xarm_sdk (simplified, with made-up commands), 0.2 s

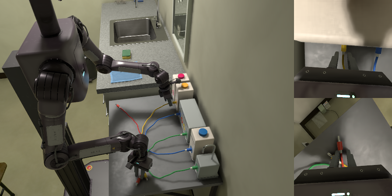R 322 -260 15, -11 -17 -98, -83 55 -1, 20. L 560 183 59, 25 0 -97, -1 -100 0, 26. Base. Camera 337 -855 1057, 6 74 -67, 99 -12 -5
right.set_servo_cartesian([321.8, -259.9, 15.3, -179.6, -11.8, -123.6])
right.set_gripper_position(158)
left.set_servo_cartesian([560.1, 182.6, 59.3, -179.9, -14.5, -0.6])
left.set_gripper_position(198)
base.move(0.0, 0.0, 0.0)

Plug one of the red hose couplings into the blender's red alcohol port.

right.set_servo_cartesian([321.4, -259.2, 14.7, -179.6, -11.8, -123.6])
right.set_gripper_position(3)
left.set_servo_cartesian([560.3, 182.5, 59.3, -179.9, -14.5, -0.6])
base.move(0.1, -0.1, 0.0)
